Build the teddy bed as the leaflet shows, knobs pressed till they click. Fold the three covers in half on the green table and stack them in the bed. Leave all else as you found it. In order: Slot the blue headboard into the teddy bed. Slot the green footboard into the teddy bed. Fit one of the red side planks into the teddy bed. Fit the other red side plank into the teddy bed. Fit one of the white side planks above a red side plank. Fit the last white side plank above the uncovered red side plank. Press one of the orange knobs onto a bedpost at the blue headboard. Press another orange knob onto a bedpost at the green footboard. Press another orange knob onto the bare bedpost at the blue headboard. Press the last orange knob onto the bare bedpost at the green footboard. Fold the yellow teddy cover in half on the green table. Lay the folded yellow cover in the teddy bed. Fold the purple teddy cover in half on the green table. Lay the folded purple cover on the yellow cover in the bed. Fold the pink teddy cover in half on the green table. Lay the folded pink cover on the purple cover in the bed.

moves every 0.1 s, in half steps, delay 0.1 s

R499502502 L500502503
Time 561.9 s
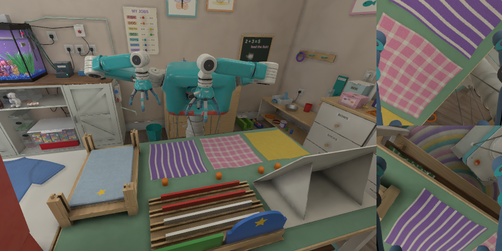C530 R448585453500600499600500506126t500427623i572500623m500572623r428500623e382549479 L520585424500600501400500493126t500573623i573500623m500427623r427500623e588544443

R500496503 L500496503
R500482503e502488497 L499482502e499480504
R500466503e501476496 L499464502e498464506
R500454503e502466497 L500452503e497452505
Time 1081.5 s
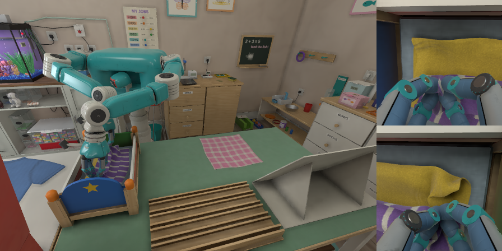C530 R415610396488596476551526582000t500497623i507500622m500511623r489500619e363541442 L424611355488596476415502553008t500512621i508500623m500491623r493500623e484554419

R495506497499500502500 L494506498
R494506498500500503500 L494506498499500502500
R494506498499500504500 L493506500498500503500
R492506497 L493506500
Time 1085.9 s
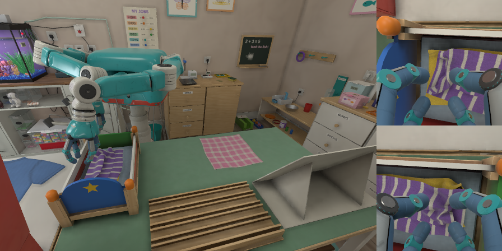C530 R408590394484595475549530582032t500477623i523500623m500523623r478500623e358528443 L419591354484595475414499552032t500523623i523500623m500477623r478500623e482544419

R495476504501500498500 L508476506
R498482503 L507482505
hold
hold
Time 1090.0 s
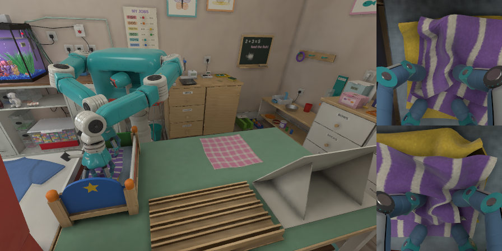C530 R422617393508599493554502584041t500473623i527500623m500527623r473500623e365551442 L428619354499599485415506553041t500527623i527500623m500473623r473500623e472556420

hold
Rt500504500i495500500m500496500r505500500 Lt500495500i495500500m500505500r504500500
hold
Rt500504500i495500500m500496500r505500500 L502500504t500495500m500505500
Rt500504500i495500500m500495500r505500500 Lt500495500i495500500m500505500r504500500
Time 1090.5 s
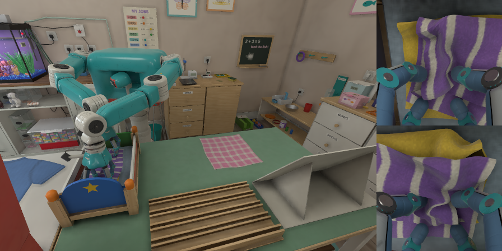C530 R421617393508599493554502584036t500476623i524500623m500525623r475500623e365551442 L428619354499599485415507553036t500524623i524500623m500475623r475500623e473557420

Rt500504500i495500500r505500500 Lt500495500i495500500m500505500r504500500
Rt500504500i495500500m500495500r505500500 Lt500495500i495500500m500505500r504500500
Rt500504500i495500500m500495500r505500500 Lt500494500i495500500m500505500r504500500
Rt500504500i494500500m500495500r505500500 Lt500494500i495500500m500506500r504500500
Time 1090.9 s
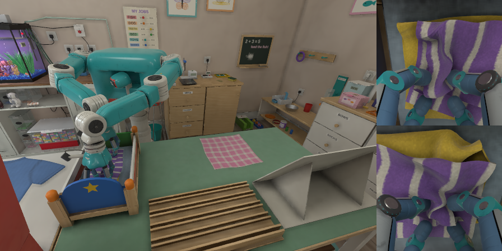C530 R421617393508599493554502584027t500480623i519500623m500520623r481500623e365551442 L428619354499599485415507553025t500519623i519500623m500481623r479500623e473557420

Rt500504500i494500500m500495500r505500500 Lt500494500i495500500m500506500r504500501
Rt500505500i494500500m500495500r505500500 Lt500494500i495500500m500506500r504500501
Rt500505500i494500499m500495500r506500500 Lt500494499i495500500m500506499r505500500
Rt500505500i493500499m500495500r506500500 Lt500493499i494500500m500507499r506500500
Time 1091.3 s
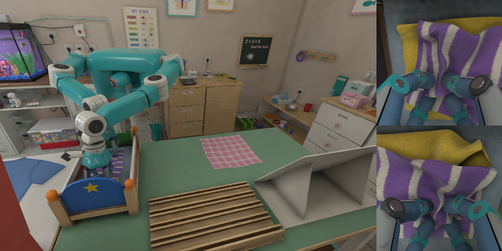C530 R421617393508599493554502584018t500484623i514500624m500515623r485500624e365551442 L428619354499599486415506553014t500513624i514500623m500486624r483500624e473557420

Rt500506499i493500499m500495500r506500499 Lt500493499i494500499m500507499r506500499
Rt500506499i493500499m500494499r507500499 Lt500493499i494500499m500507499r506500499
Rt500507499i492500499m500493499r508500499 Lt500498499i493500499m500508499r507500499
Rt500502499i493500499m500493499 Li492500499m500504498r507500499
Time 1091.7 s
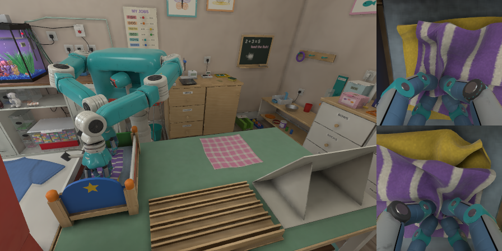C530 R421617393508599493554502584011t500487624i511500625m500512624r489500625e365551442 L428618354499599485415507553008t500509625i511500624m500488625r487500624e473556420

Ri496500498m500492499r504500498 Lr508500499
Rm500490500 Li497500497r508500498
R504504498t500505498i489500495m500491497r510500496 Li497500497r509500500
Rt500509496i483500492m500489492r515500493 Lt500496498i493500497m500504498r510500500
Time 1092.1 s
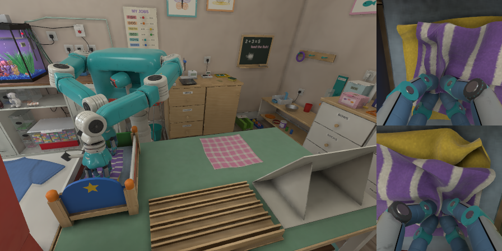C530 R422617393509599493554502584008t500488624i512500626m500509626r489500625e365551442 L428619354499599485415507553007t500510625i510500626m500490624r490500625e473557420

Rt500510495i480500490m500487490r517500491 Lt500493496i487500495m500509496r510500494
Rm500488491r516500491 Lt500490495i482500492m500513493r514500489
hold
Lt500490495
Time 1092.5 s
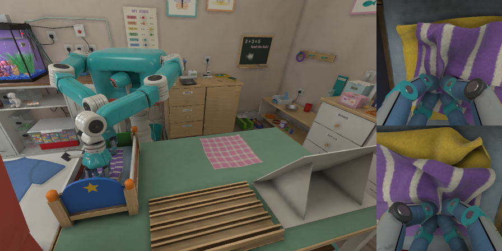C530 R422617393509599493554502584003t500489624i511500626m500506623r491500625e365551442 L428619354499599485415507553005t500510624i509500625m500491624r492500626e473557420

Rt500509496m500490494
L502500504r514500492
R502504497
hold
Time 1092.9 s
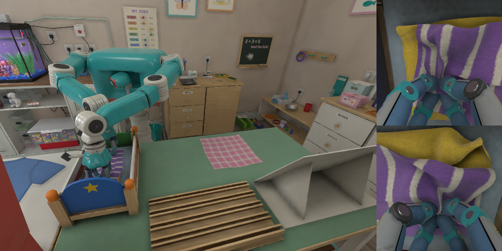C530 R422617393509599493554502584003t500489624i511500626m500505623r491500625e365551442 L428619354499599485415507553005t500509624i509500625m500491624r491500625e473556420

L502502504
hold
L504502505
hold
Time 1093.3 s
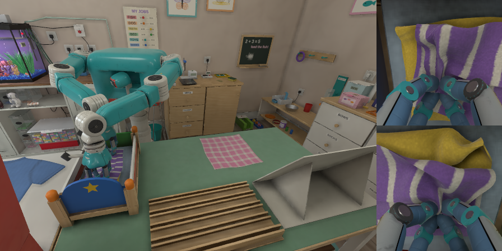C530 R422617393509599493554502584003t500489624i511500626m500505623r491500625e365551442 L428619354499599485415507553005t500509624i509500625m500491624r491500625e473557420

hold
hold
hold
hold
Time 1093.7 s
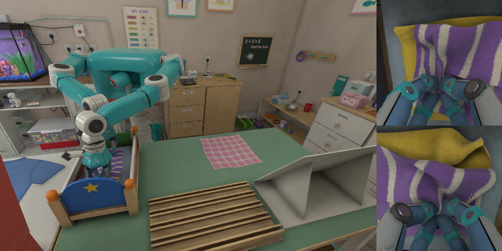C530 R422617393509599493554502584003t500489624i511500626m500505623r491500625e365551442 L428619354499599485415507553005t500509624i509500625m500491624r491500625e473557420

R504502498t500512493i477500487m500486491r520500488 L502498504t500487493i479500488m500517490r519500488
R504500498501502498500t500513493i475500486m500484490r522500487 L502496504t500486492i478500486m500518489r520500487
R504496498502502497500i475500485m500484489r522500486 L503494502i477500486
R506494499502500497500t500512493 L505492503m500518489r520500487
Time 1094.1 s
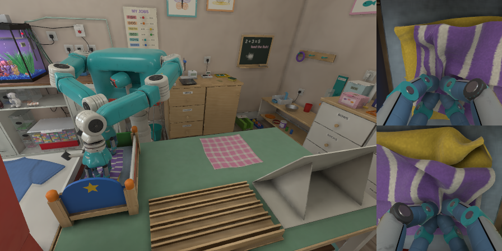C530 R422616393509599493554501584002t500490623i511500626m500505623r492500625e365551442 L428618354499599485415507553004t500509624i509500625m500492624r492500625e474556420

R507494500501500496500 L505490503
R508496499502500494500 L508492503
R510500500503500492500 L508496503
R512500501503500492500 L509500504
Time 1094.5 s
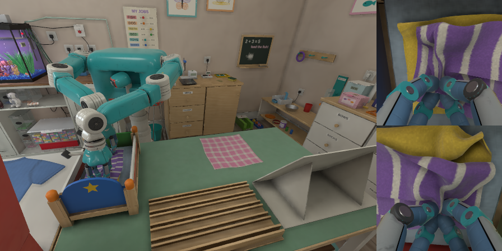C530 R423615393513599494554498584001t500491623i510500626m500505623r493500624e364551442 L429616355499599485415507553004t500509624i509500625m500492624r492500625e475555420

R513500502500500493500 L512502504
R515500503500500493500 L513500502
R517502504503500492500 L512500504
R517502504503500492500 L512500504
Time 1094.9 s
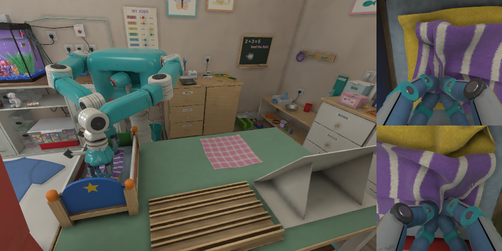C530 R425615394519598495554494584001t500491623i510500626m500505623r493500624e363551442 L430616355499599485415507553004t500509624i509500625m500492624r492500625e478555419

R517502504502500494500 L515500503
R514500505502500494500 L513500502
R512500504501500496500 L510500502
R509500501500500497500 L509500501
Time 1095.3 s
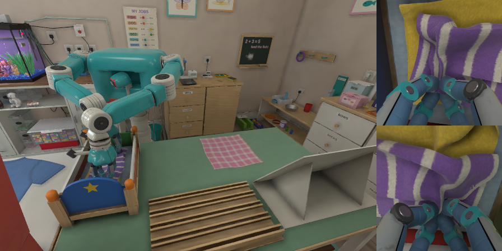C530 R428615395524597497553489584001t500491623i510500626m500505623r493500624e362553442 L433616355499599485415507553004t500509624i509500625m500492624r492500625e480555419

hold
hold
hold
hold
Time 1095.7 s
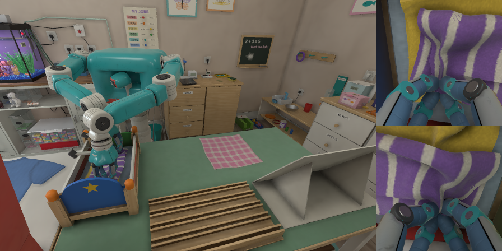C530 R428615396525597497553488584001t500491623i510500626m500505623r493500624e362553442 L434616355499599485415507553004t500509624i509500625m500492624r492500625e481555419

hold
hold
hold
R504504501t500510494i479500487m500487491r516500489 L503502500t500489493i481500488m500515490r517500489
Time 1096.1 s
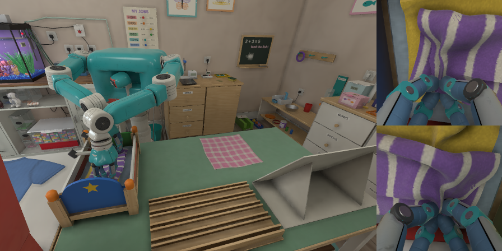C530 R428615396525597497553489584001t500491623i510500626m500505623r493500624e362553442 L433616355499599486415507553004t500509624i509500625m500492624r492500625e481555419

R503506502t500500497i493500493m500500497r503500495 L502504497t500499497i494500495m500503496r504500495
R502504504t500489500i508500497m500514500r487500499 Lt500511499i510500498m500489499r489500498
R502502504t500485500i514500497m500519501r482500499 L504500498t500515500i515500499m500484500r484500499
Rt500485501i515500498m500521502 Lt500516501i517500499m500482501r482500500
